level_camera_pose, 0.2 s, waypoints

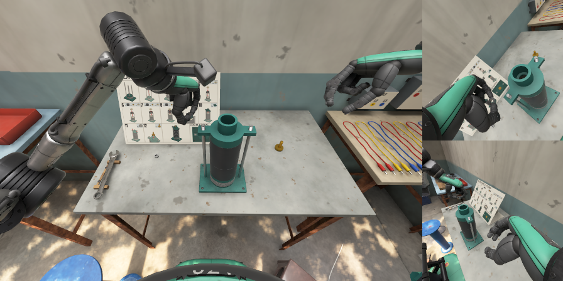R 288 213 307, -45 84 -31, -57 -1 82, 21, tips 15 29 124, 24 65 126, 7 65 126, -10 41 66, -21 39 60. L -56 270 328, 0 100 -1, -37 -1 -93, 5, tips 18 -32 106, 18 -60 108, 6 -45 63, -10 -43 56, -22 -42 51. Base. Head 0 45. Camera 556, 0 74 68, 100 0 0
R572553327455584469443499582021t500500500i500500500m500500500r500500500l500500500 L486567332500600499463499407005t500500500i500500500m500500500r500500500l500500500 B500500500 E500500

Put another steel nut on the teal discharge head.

Ri500501500m500501500 L492568332500600500465500407000t500496497i501507497r500501500l501501501
